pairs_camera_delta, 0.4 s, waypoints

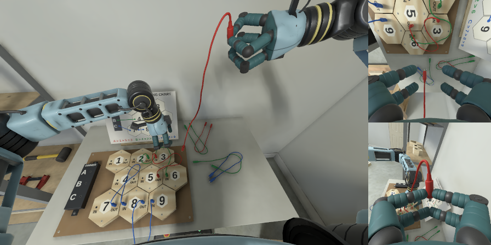R 88 -166 275, -93 5 36, 12 -90 41, 5, tips 19 -10 107, 19 11 107, -19 5 107, -19 -5 107. L -70 68 500, 22 64 74, -9 -74 67, 40, tips 19 28 112, 19 -28 112, -19 -28 112, -19 28 112. Base. Head -5 48. Camera 671, 0 -67 -74

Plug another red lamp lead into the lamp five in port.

R: position x=-8 y=-4 z=-3 rotation rx=+0.2 ry=-0.1 rz=+0.4 grip=-5 thumb thumb_x=+0 thumb_y=+7 thumb_z=-5 index index_x=+0 index_y=-11 index_z=-8 middle middle_x=+0 middle_y=-9 middle_z=-8 ring ring_x=+0 ring_y=+9 ring_z=-8 | L: position x=+0 y=+0 z=+0 grip=-1 thumb thumb_x=+0 thumb_y=+0 thumb_z=+0 index index_x=+0 index_y=+0 index_z=+0 middle middle_x=+0 middle_y=+0 middle_z=+0 ring ring_x=+0 ring_y=+0 ring_z=+0 | base forward=+0 left=+0 turn_left=+0.0
